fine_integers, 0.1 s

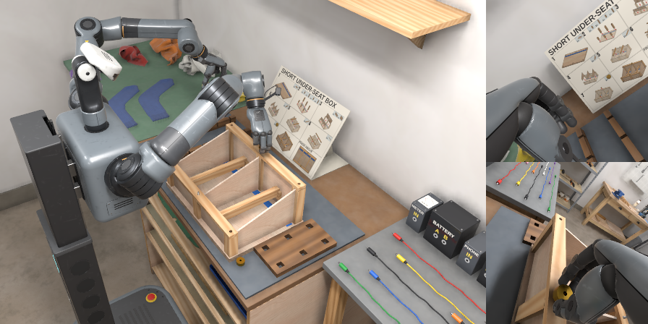R 565 -97 215, -1 0 -100, -36 -93 0, 19, tips 17 26 123, 25 62 124, 6 62 124, -14 43 57. L 600 277 274, 0 0 -100, -100 -2 0, 54, tips 17 13 122, 24 -58 126, 6 -57 124, -12 -33 68. Base. Camera -204 -1165 1196, 42 66 -62, 84 -54 1
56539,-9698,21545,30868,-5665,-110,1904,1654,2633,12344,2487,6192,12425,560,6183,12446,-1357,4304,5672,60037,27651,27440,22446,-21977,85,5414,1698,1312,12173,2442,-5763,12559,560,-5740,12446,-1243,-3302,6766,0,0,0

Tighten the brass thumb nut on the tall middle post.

56506,-9769,21528,29830,-9779,-118,360,1937,4507,11834,2388,5117,12054,560,5460,12137,-1349,4313,5675,59990,27664,27451,22441,-21975,93,5409,1687,1283,12179,2440,-5740,12562,560,-5760,12442,-1260,-3356,6806,3,0,-3
